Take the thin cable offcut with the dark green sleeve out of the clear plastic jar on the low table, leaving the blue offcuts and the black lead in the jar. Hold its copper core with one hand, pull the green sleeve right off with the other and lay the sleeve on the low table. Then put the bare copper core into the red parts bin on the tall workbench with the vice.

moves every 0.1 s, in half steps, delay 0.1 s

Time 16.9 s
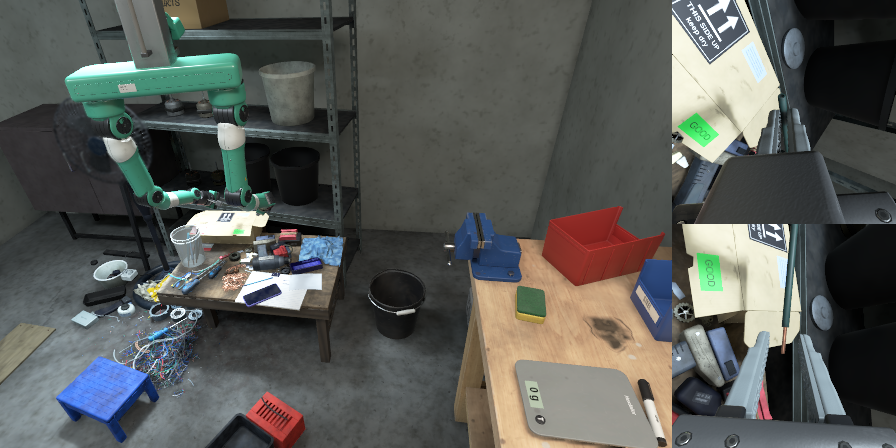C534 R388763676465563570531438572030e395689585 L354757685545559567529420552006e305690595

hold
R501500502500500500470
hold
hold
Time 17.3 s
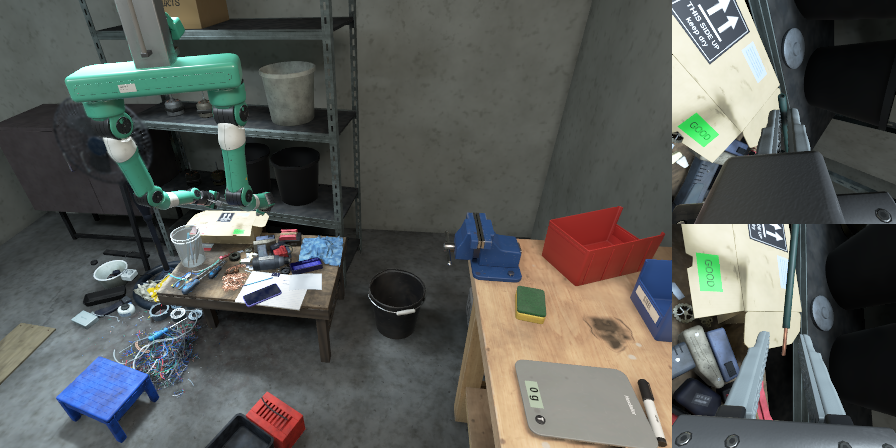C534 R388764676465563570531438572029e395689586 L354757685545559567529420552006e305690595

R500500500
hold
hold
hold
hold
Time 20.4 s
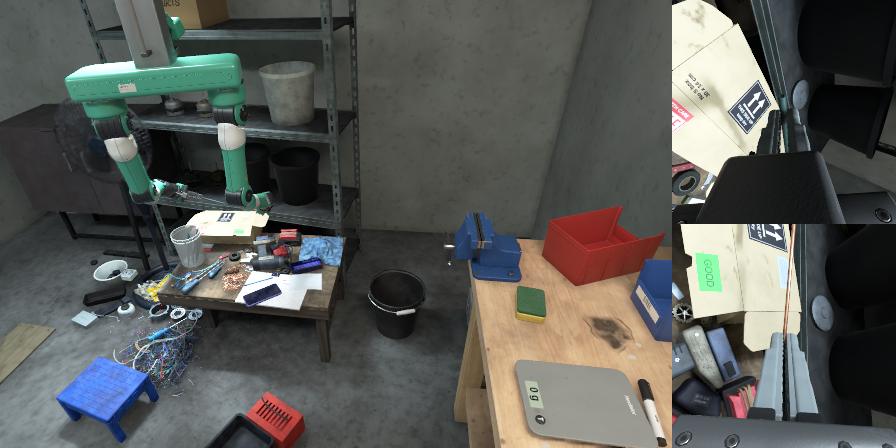C534 R388764676465563570531438572002e395689586 L315752694546562564528422556006e297689601

L563574407464504495500
L565578392460504496500
L562578383458504498500
L556576374459504500500
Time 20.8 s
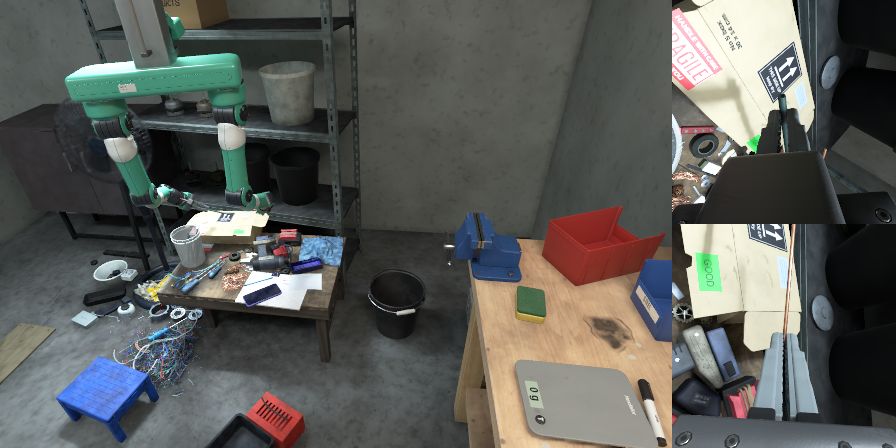C534 R388764676465563570531438572002e395689586 L324763680548572551528433569006e299690597

L551574369457504501500
L543570365457504503500
L537568362458504505500
L527566359461504508500
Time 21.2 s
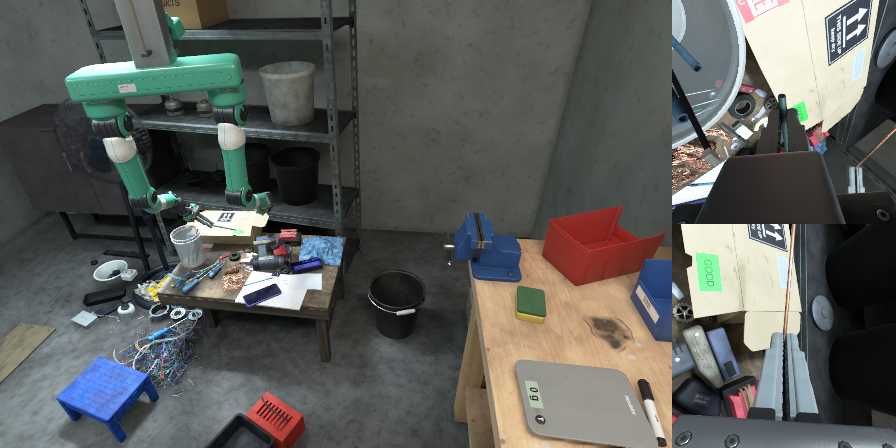C534 R388764676465563569531438572002e395689586 L332775660548581533530450581006e300690591

L519566357461506510500
L508564357464506511500
L502564357464506511500
L494566357464504513500
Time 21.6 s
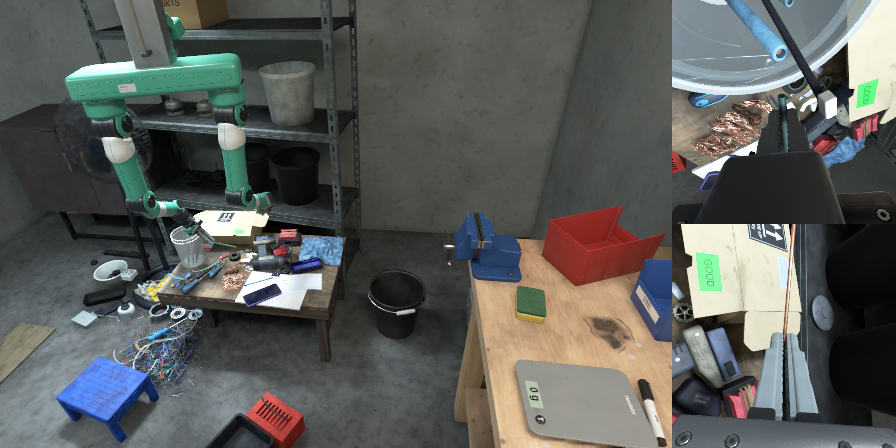C534 R388764676465563569531438572002e395689586 L335785639544588514534469589006e300691585

L486566359467504515500
L478568361467504517500
L471566363470506518500
L467560374472506518500
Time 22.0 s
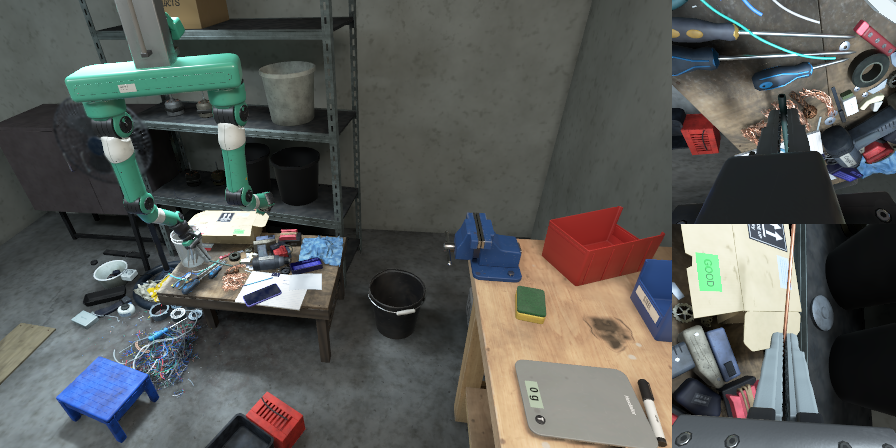C534 R388764676465563569531438572002e395689586 L333795617538593497537488592006e300691582

L467552391475504517500
L474540416483504513500
L481530441488502509500
L487518464493502506500
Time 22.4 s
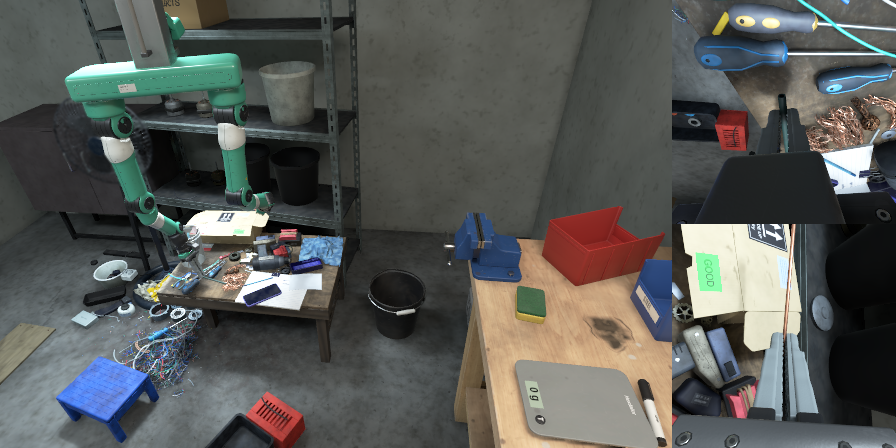C534 R388764676465563570531438572002e395689586 L328803601530594485540502592006e300691584

hold
hold
hold
hold
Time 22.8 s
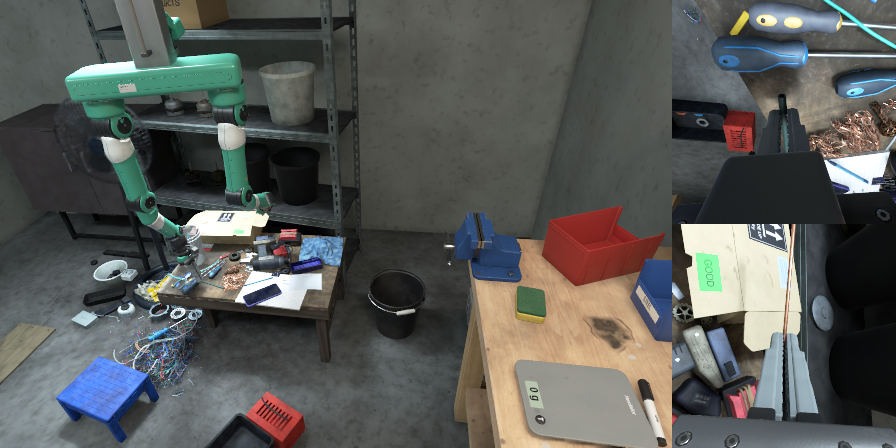C534 R388764676465563569531438572002e395689586 L327805597528595483541505591006e300691585

hold
R500504500 L500504500e501504502
R500518500e499518498 L500518500e501518502
R500536500e500536500 L500536500e501536504
R500552500e501550502 L501554502e504550509
R500558500e500558500 L501560502e502558506
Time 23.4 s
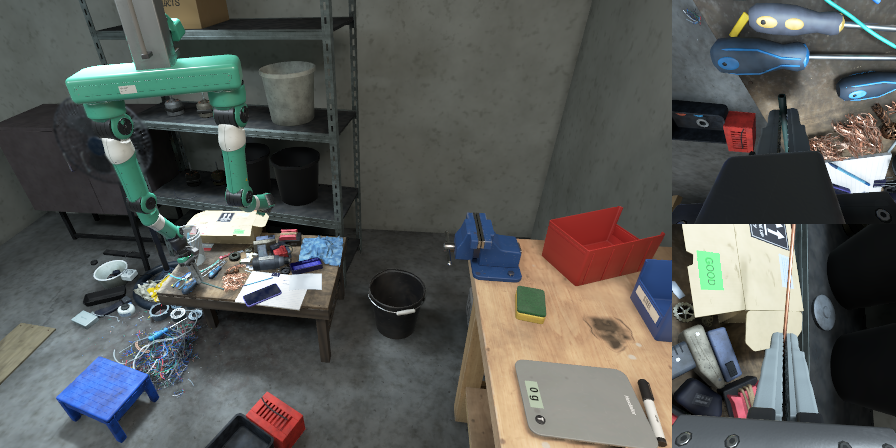C534 R388766676465563569531438572002e395691586 L327807597528594483541505591006e301693586

R500552500e499556496 L500554500e498556494
R500536500e499540496 L500536500e496540491
hold
hold
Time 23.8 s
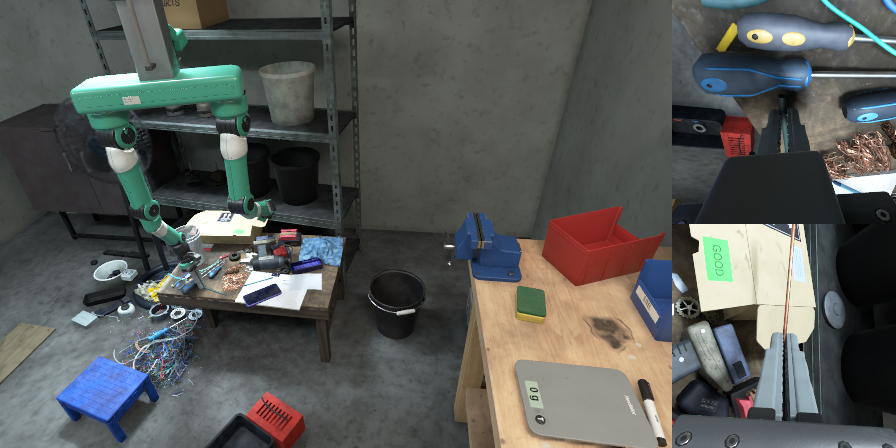C534 R388774676465563570531438572002e395700586 L327815597528594483541505591006e301701586

hold
hold
hold
R508500500500504500500 L500500500500500500512
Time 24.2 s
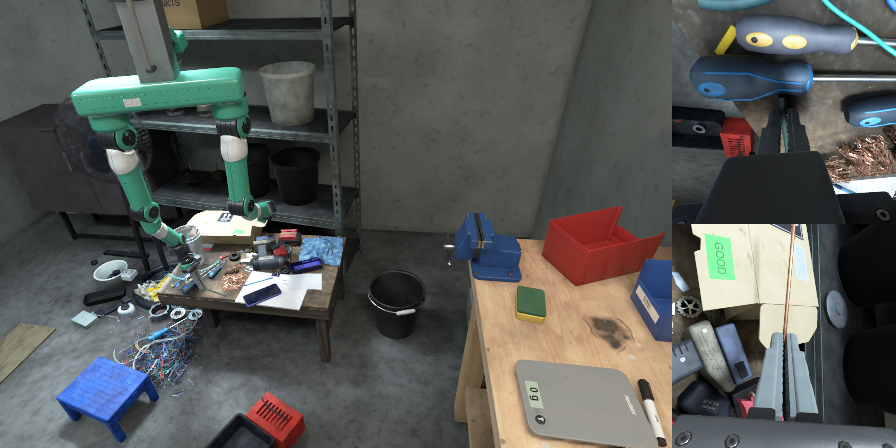C534 R388775676465563570531438572002e395701586 L327816597528595483541505591006e300702585

R521498501499510502500
R539498500497520503500
R558498499493528504500
R578498496491536504500
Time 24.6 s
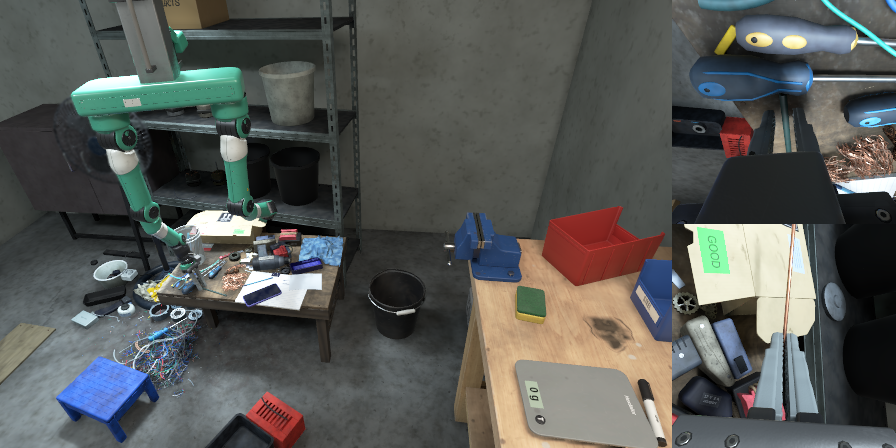C534 R391775676469563571536439571002e394700585 L327816597528595483541505591018e300702585

R594498494491544506500
R603496490491548506500 L500496500
R606496485491552506500 L500488500500500500504
R607496481491552506500 L501476504502500499500
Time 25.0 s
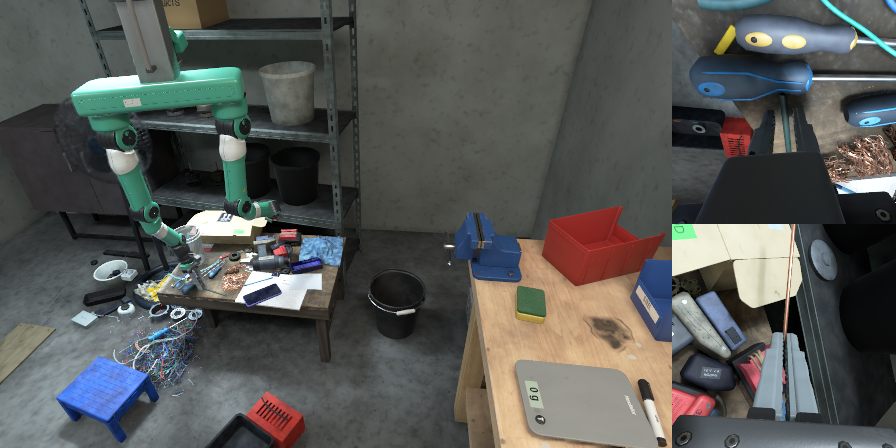C534 R405774675482566573553444563002e392700585 L327816598528594483541505591018e300702585

R605496475491552506500 L501466510504502499510
R604494469492552508500 L503454526512504497500
R602494463492552508500 L507444542520506497506
R601494459494554508500 L514436561530510494500
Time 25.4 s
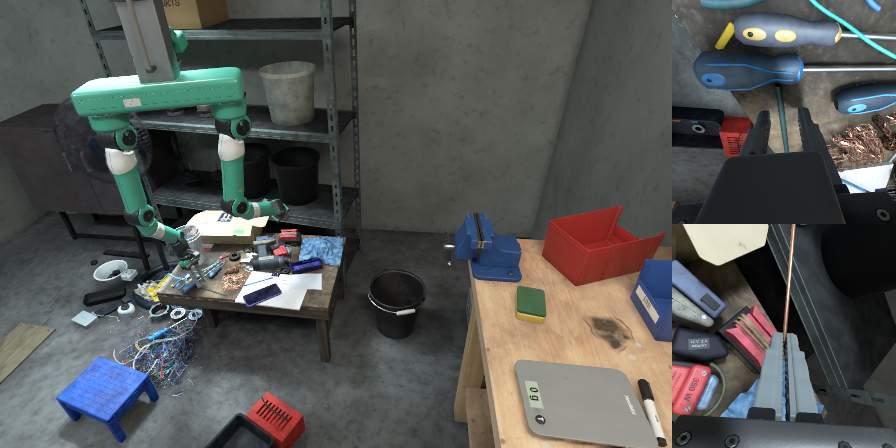C534 R421773672500569573571449549002e389700586 L327811600528595485542502591034e298702579

R598494454493554506500 L518430576537512492507
R594492449495554505500 L523422587543514491500
R591492445495552505500 L524412593547516492506
R590490440497552505500 L526402592549516491500
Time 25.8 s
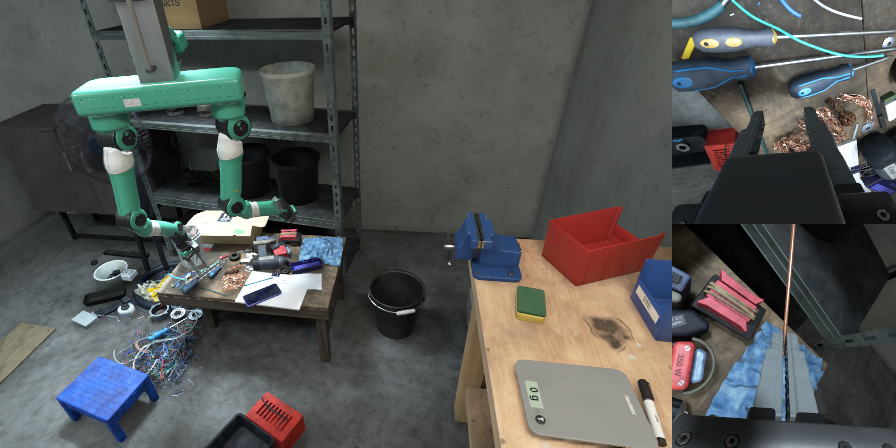C534 R436772665517571568584453528002e385700587 L330800611531595501547483587047e294700570

R587490436497552505500 L527392588549516491503
R583488431497554505500 L525388582549514491500
R578490428497554505500 L523386574547514492500
R575488423499554504500 L518398561542510493500
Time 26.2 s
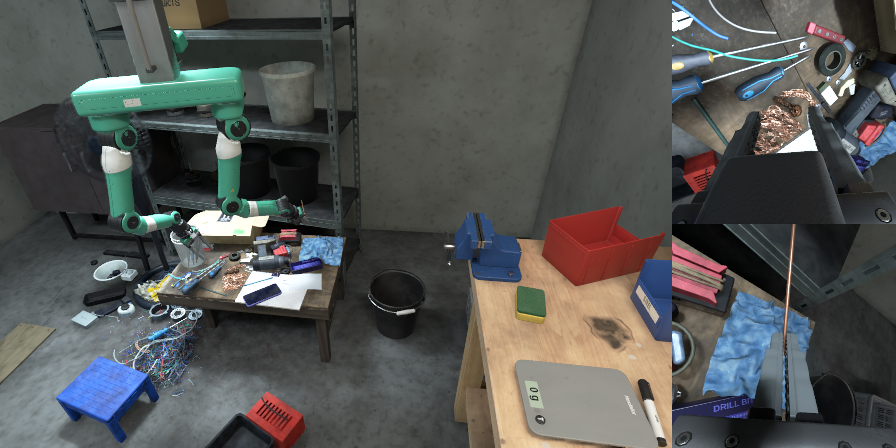C534 R449771655532573560590456505002e383699589 L334784624536591522553460575050e291698563

R570488420499554504500 L515414548534508495500
R567486415499554504500 L510440530522506496500
R562486414499552504500 L507464519514504498500
R557486411501552502500
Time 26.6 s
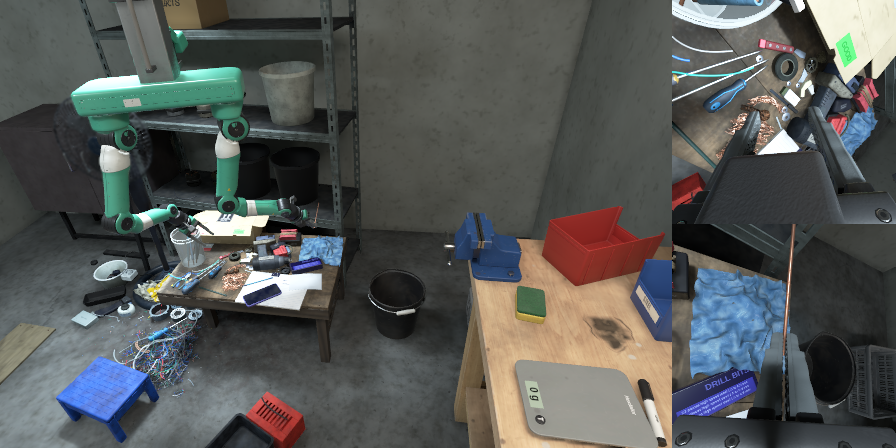C534 R460769643546574549589459480002e380699591 L336771631539585535555447565050e289696558

R554484407501552502500
R548484405502554501500
R545482402502554501500
R538482399502554501500 L500500500
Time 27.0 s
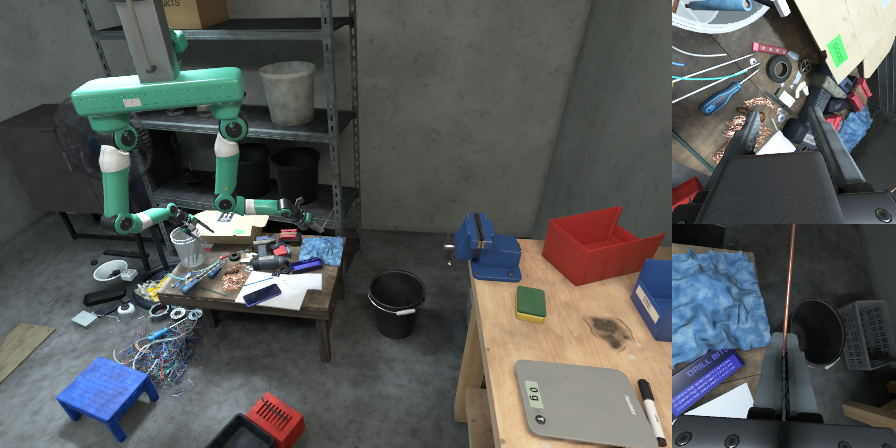C534 R468766629556575536580460456002e378699594 L336770632540584537555446563050e288695558

R534482400502552499500
R527484406502548499500
R522484416502544499500
R516488434500534500500
